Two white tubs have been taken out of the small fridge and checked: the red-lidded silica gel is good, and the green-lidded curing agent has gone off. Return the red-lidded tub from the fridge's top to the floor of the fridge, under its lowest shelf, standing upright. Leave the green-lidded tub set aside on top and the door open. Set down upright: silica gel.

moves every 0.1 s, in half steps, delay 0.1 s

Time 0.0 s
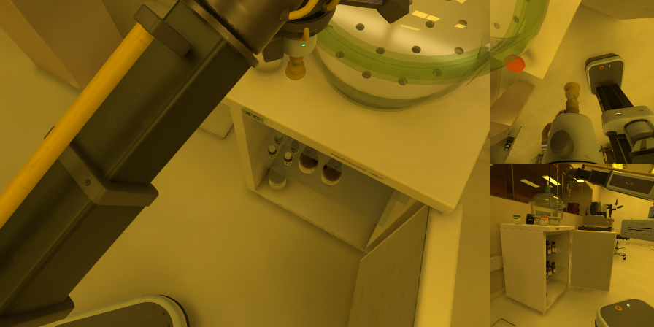C567 R507607324500600500525500403040e490568308

hold
R499502502504500500500
R497508508511502502500
R495514511518504505500
R493520515523504508500
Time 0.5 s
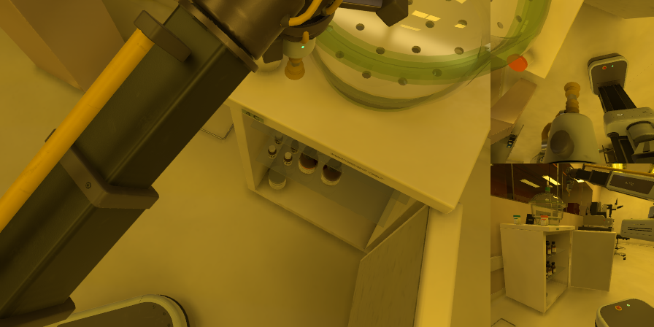C567 R506609326498600508523509403040e490569306

R492526516528506508500
R490532520534506510500
R489534521537508509500
R487534520539508510500
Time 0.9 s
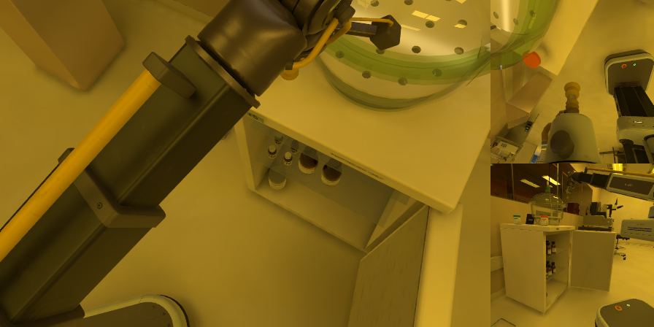C567 R505614329493596528518528406040e490576300

R489534521539508510500
R489534521539508510500
R489534524539508510500
R489534524537508512500
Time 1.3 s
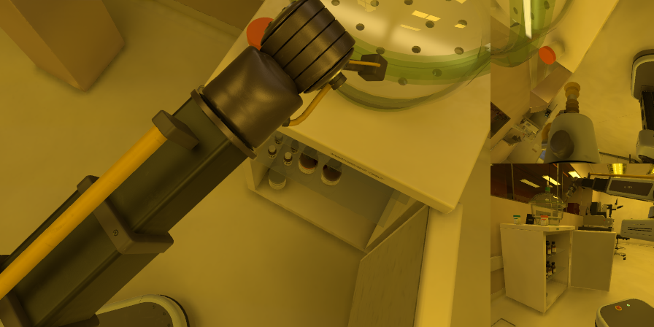C567 R502621333489585552510553416040e489587293

R488534526537508512500
R488534526537510512500
R487534527539510510500
R489534529537510512500
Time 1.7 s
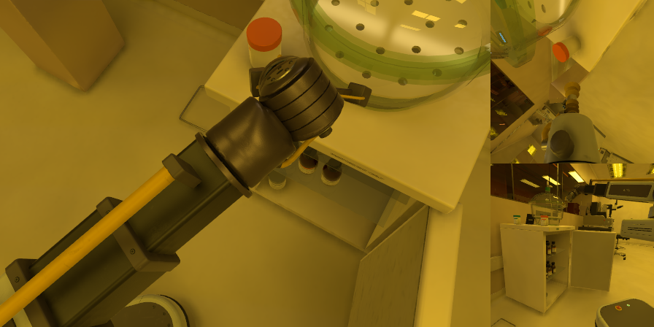C567 R500628339487568572501573432040e487600289

R490532531537510512500
R491532532537510512500
R493532533537510512500
R494532536537512512500
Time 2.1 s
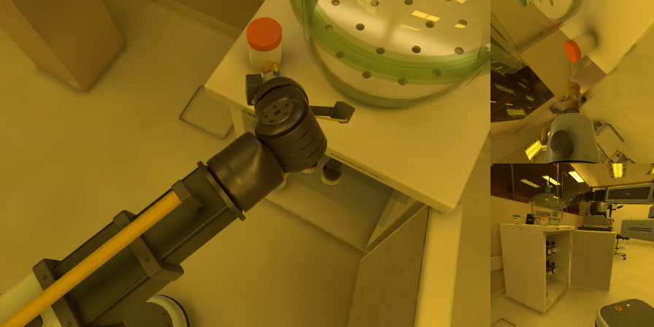C567 R498635345487546588490587453040e485614287

R494532539536512514500
R493534541536512514500
R495536542535512512500
R496536540533512511500
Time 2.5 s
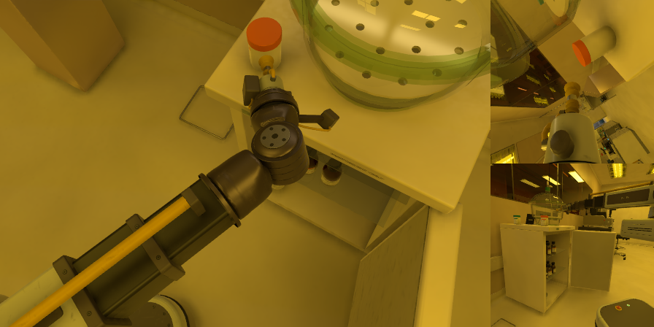C567 R497641353492522597479595477040e482630290

R497532538530512512500
R500528533526510512500
R499524528521508508500
R499518521515506507500
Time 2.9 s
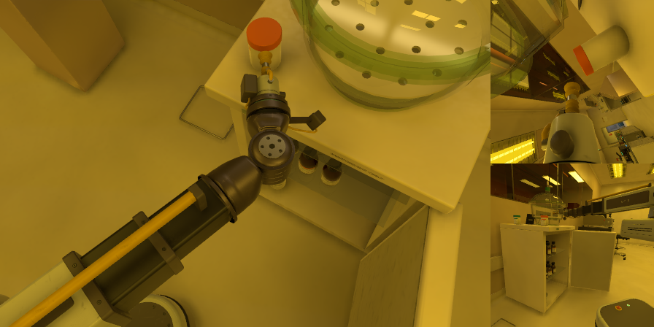C567 R497647360498504600471596496040e479642295

R497512512510504504500
R500504504
hold
hold
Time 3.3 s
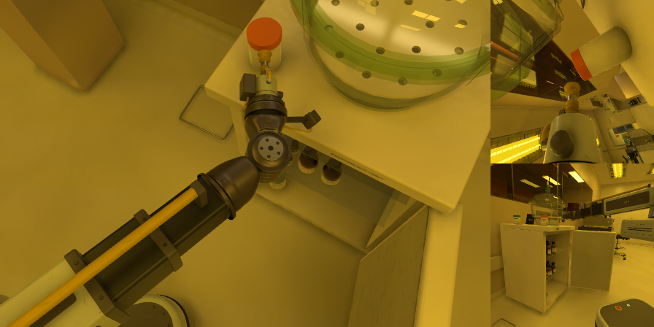C567 R497649362500500600469595500040e478645297

R500502500500500500460
R500516500
R499534502498500499500
R498548511
R499552521
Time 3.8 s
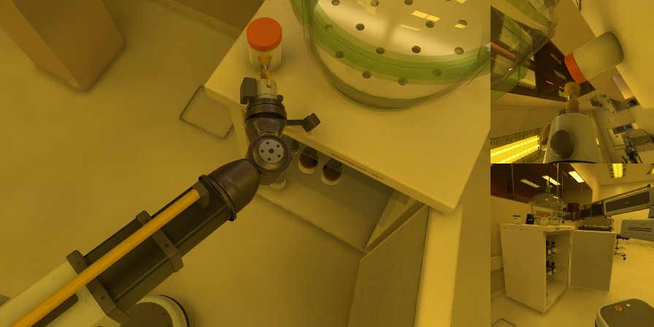C567 R496655363500500600470595500000e478649297

R501542529
R500528533
R500512531
R499504523
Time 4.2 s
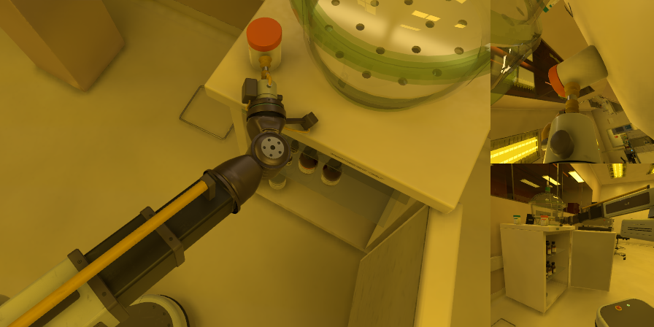C567 R496660368500500600470595500000e479655303

hold
R500500504
hold
hold
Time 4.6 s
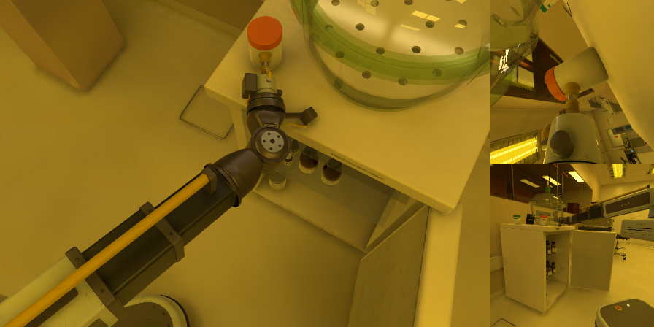C567 R496660370500500600470595500000e479655304

R497484493
R492466486
R480458464
R470462443
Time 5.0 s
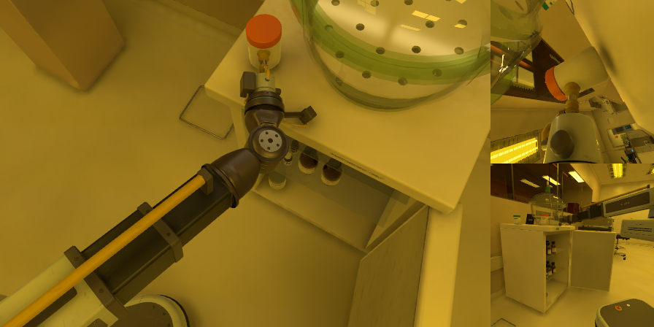C567 R495656367500501600470595499000e477651302

R460476418502500501500
R456488401
R457502392
R460512392
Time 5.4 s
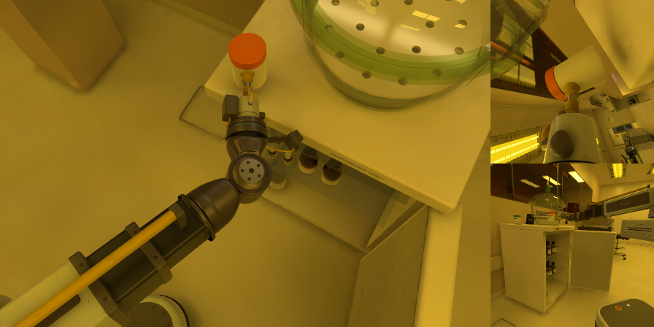C567 R487653349500500600469595500000e468648284

R466518400
R474520415
R480520431
R484516447
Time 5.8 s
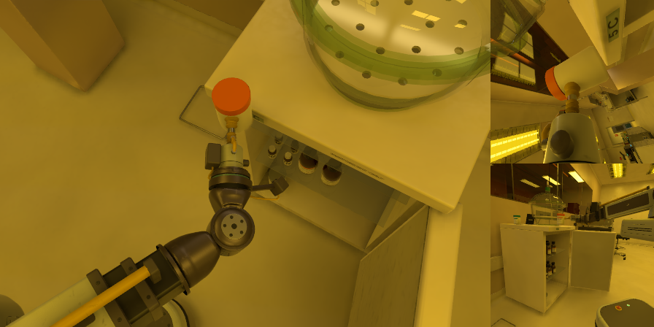C567 R481657331500500600469595500000e462651268

R490510470
R496504488
hold
hold
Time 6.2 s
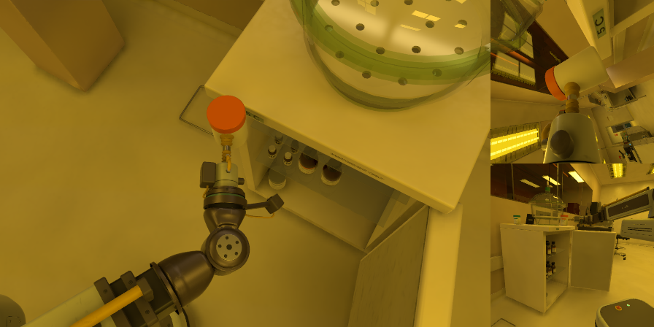C567 R480658327500500600469595500000e460652265

hold
R500500500
R500504500
R500512500e500514500
R500520500
R500528500e499528502
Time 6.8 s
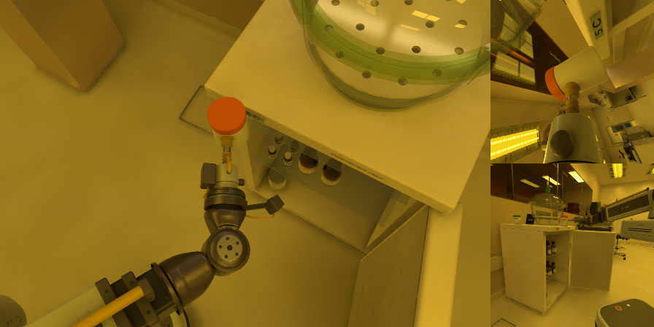C567 R480661327500500600469595500000e460654265

R500532500e499532502
R500542500e499542502
R500546500e500546500
R500548500e499548502
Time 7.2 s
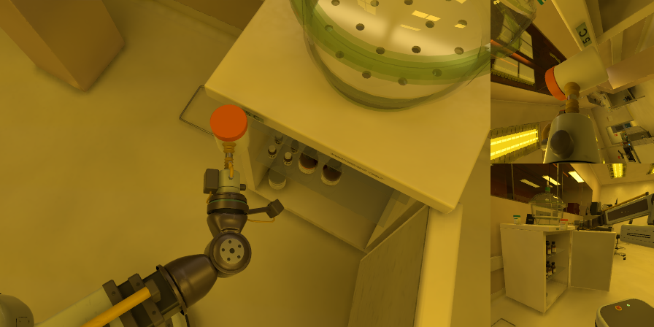C567 R480669327500500600469595500000e460662265

R500540500e500540500
R500532500e500534500
R500536500e500538500
R500544500e500544500
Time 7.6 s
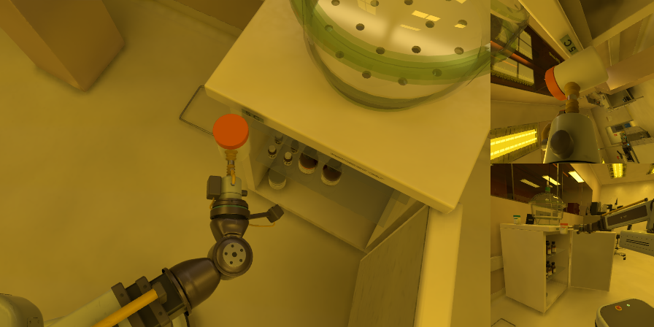C567 R480678327500500600469595500000e460669265

R500542500e499542502
R500534500e500536500
R500540500e500542500
R500546500e499546502
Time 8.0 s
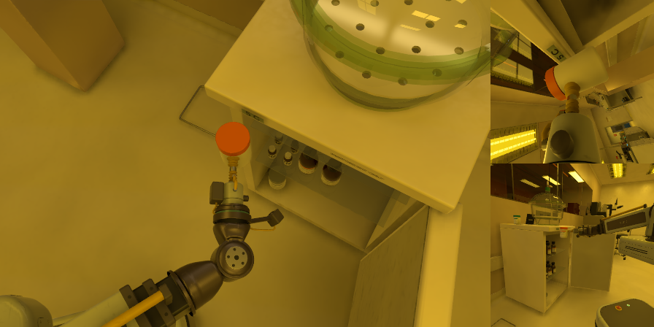C567 R480685327500500600469595500000e460678265

R500542500e499542502
R500534500e500536500
R500538500e500540500
R500546500e499546502
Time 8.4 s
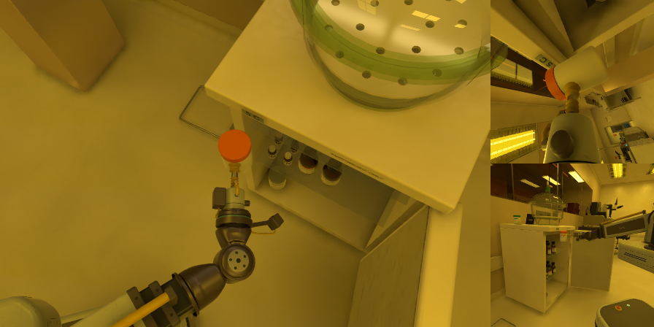C567 R480693327500500600469595500000e460686265

R500542500e500544500
R500542500e500544500
R500544500e499544502
R500538500e499538502
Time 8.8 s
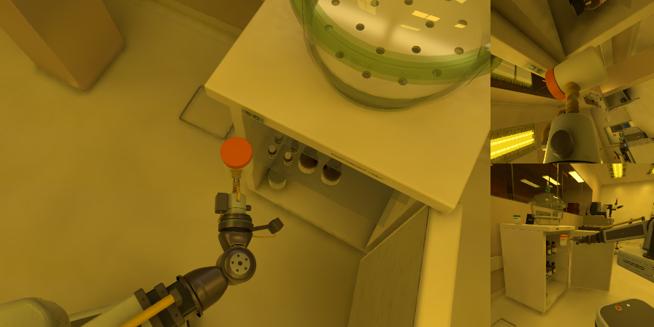C567 R480702327500500600469595500000e460695265

R498532499e500532500
R498538499e498540499
R500544500e500546500
R500548500e500550500
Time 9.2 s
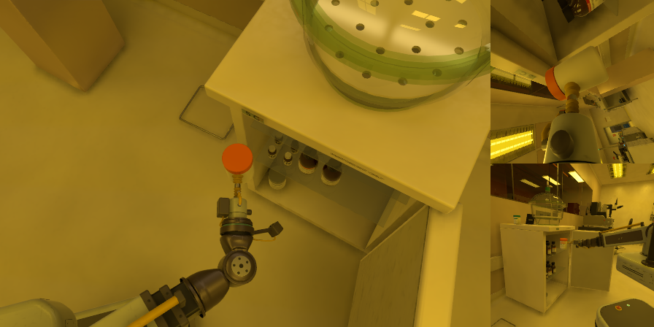C567 R480709327500500600469595500000e460702265

R500550500e499550502
R500544500e500544500
R500536500e500538500
R500540500e500542500
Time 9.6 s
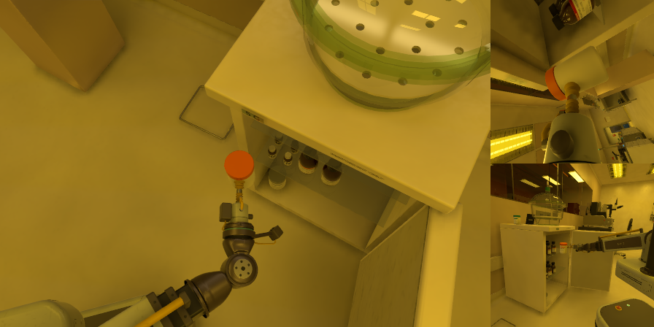C567 R480718327500500600469595500000e460711265

R500548500e500548500
R500542500e500544500
R500544500e500546500
R500546500e500548500
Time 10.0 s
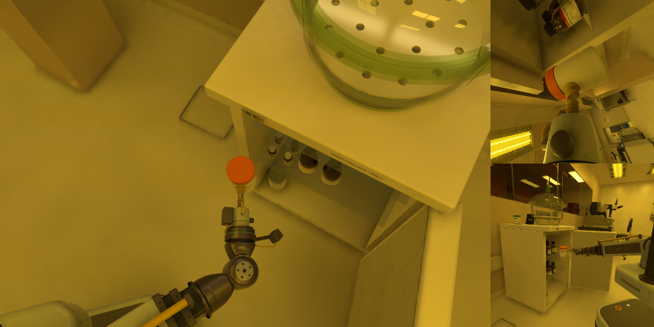C567 R480729327500500600469595500000e460720265

R500550500e500550500
R500544500e500546500
R500546500e499546502
R500540500e500542500
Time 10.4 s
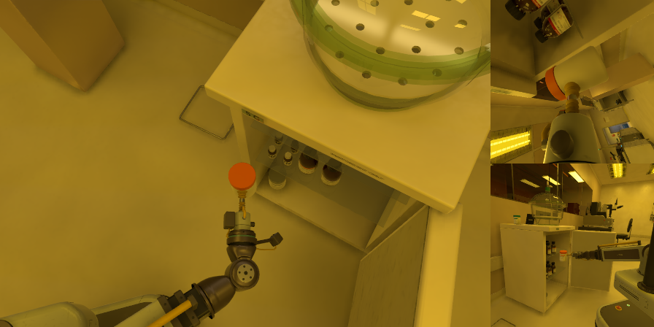C567 R480737327500500600469595500000e460730265

R500544500e500546500
R500548500e499548502
R500542500e499542502
R500536500e499536502
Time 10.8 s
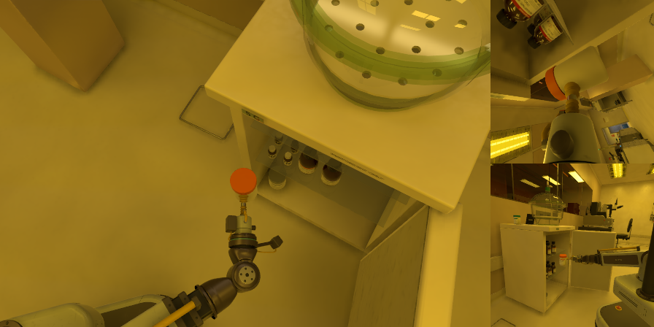C567 R480745327500500600469595500000e460738265

R500528500e500530500
R500534500e500536500
R500538500e500540500
R500538500e500540500
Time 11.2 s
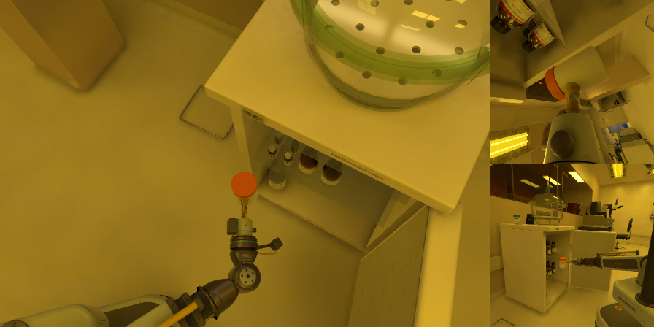C567 R480752327500500600469595500000e460746265

R500530500e500534500
R500524500
R500518500
Re501510498
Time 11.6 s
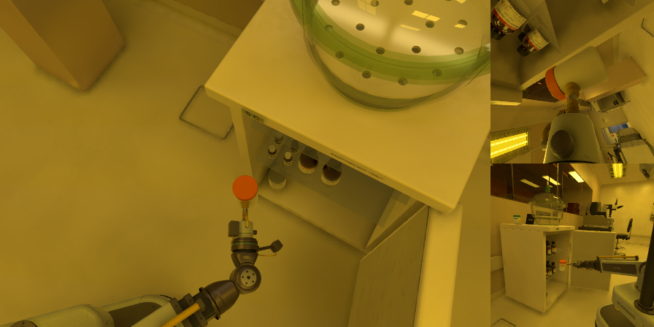C567 R480757327500500600469595500000e460751265

hold
hold
hold
hold
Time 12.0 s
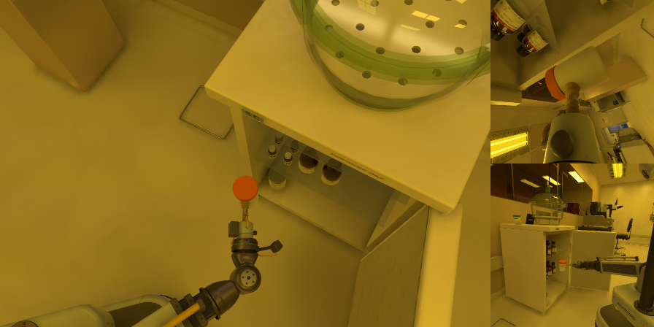C567 R480758327500500600469595500000e460751265

R507522500
R515544502500502500500
R523570505
R527582505500502500500
R532596506500502500500
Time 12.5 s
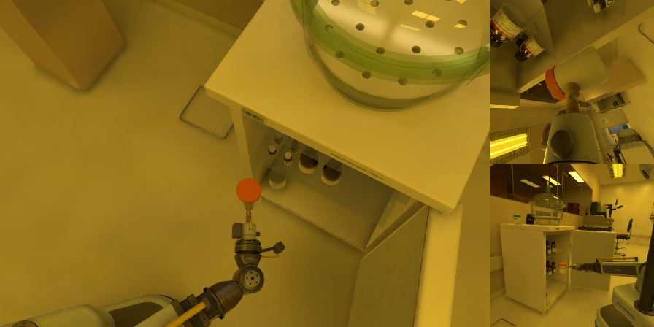C567 R484770328501500600469595500000e464761266

R535604508
R537610509500502500500
R539610513500502500500
R541608514500504500500
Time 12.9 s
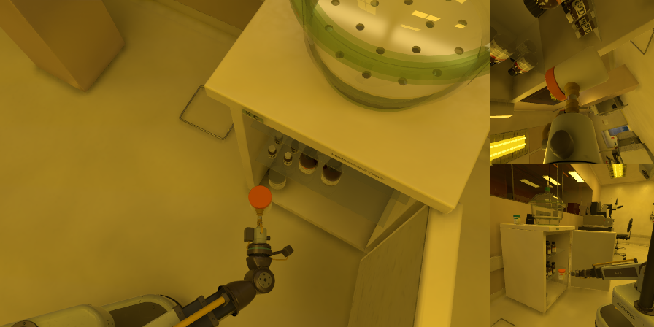C567 R491791330502500600469595501000e471780269

R543608518
R545604522498502499500
R549602527498502499500
R555598530500504500500
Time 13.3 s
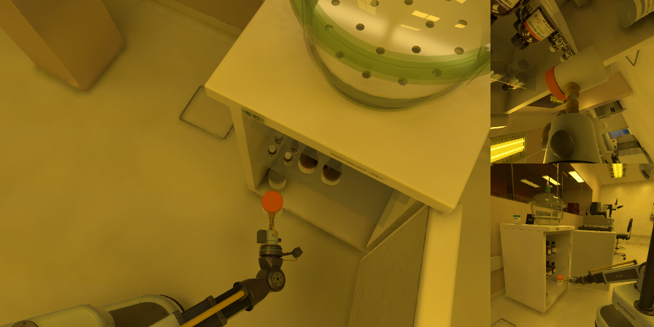C567 R499810333504500600470595501000e480799274

R557596536500504500500
R559592542500504500500
R563586547500504500500
R567580552
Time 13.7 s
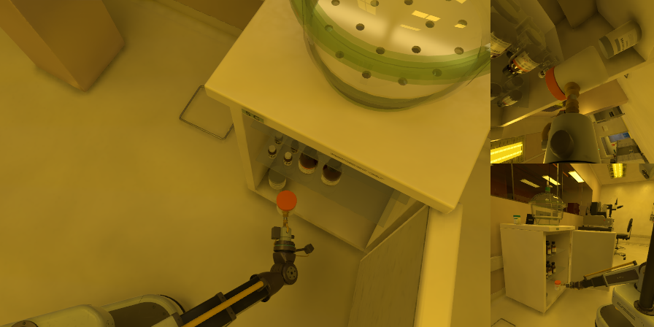C567 R512830342507500600470595502000e491816282

R570574558500504500500
R570568561500504500500
R569562560500504500500
R563554554500504500500
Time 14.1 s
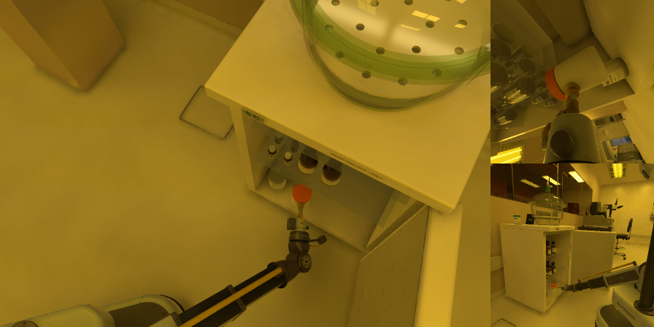C567 R525845353509500600469595503000e504830294

R554544549
R539532536500502500500
R529524525500502500500
R516518515
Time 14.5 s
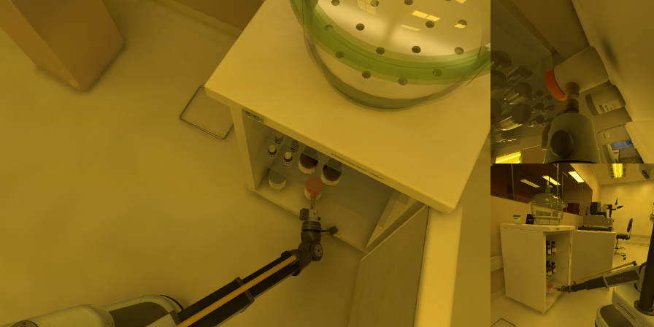C567 R533851361511500599469595503000e512838301

R509514508
R502510504
R502508501
hold
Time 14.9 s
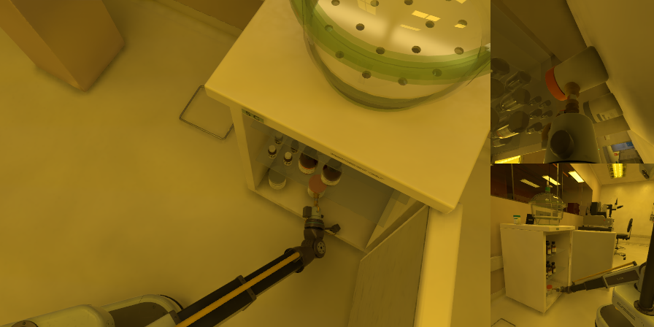C567 R535854362511500599470595504000e513840302

hold
R500504500499500502530
hold
hold
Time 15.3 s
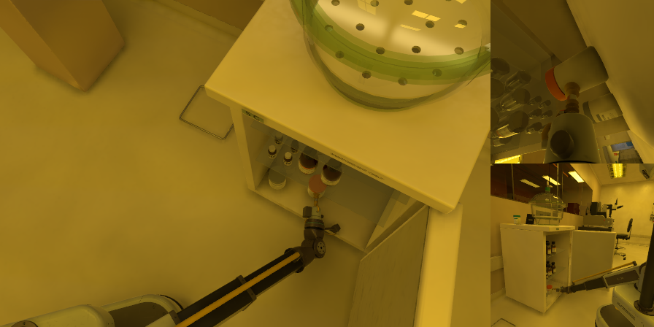C567 R535854362511500599469595504000e513840302

hold
hold
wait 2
R498496492
R497494479
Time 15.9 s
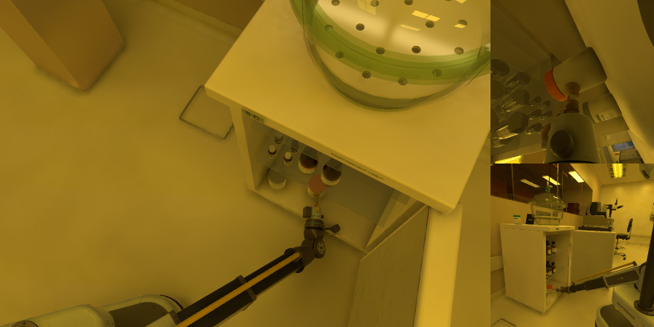C567 R535855362511500599469595503040e513840302

R491488461
R485484448
R478478434500498500500
R471476422498496499500
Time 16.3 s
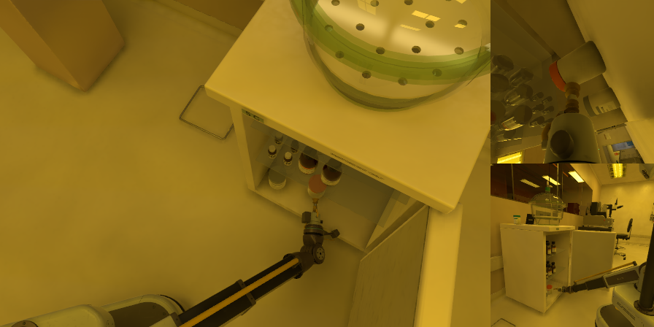C567 R533852354511500599469595503040e510837293

R469478421
R471480427500496500500
R475484442
R481488455
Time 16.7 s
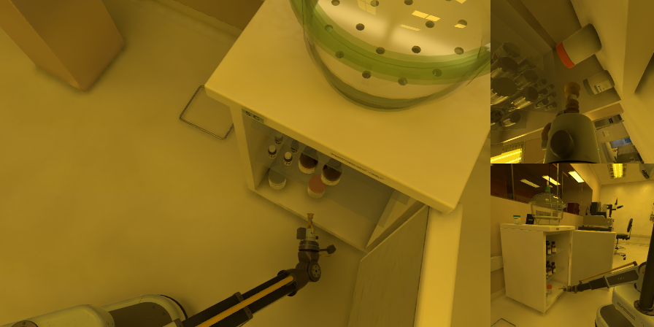C567 R527848339509500600469595502040e505832280

R489494476
R496496491
hold
hold
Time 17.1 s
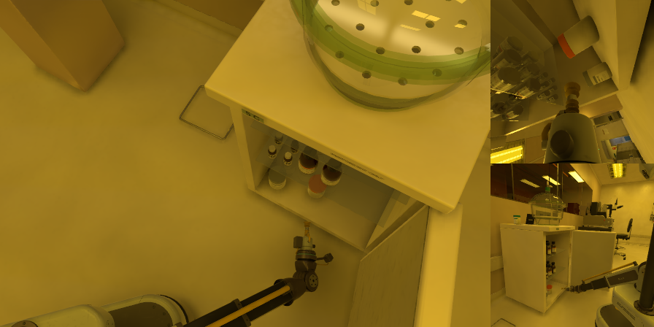C567 R525847335508500600469595502040e504831277

hold
hold
hold
hold
hold
